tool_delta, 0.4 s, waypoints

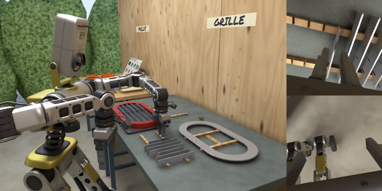R -139 413 703, 0 100 0, -18 0 -98, 110. L 77 502 1062, 0 100 0, 38 0 -93, 21. Base. Camera 569, -1 27 96, 100 4 0

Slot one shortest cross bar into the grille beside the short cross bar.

L501501535500500500499
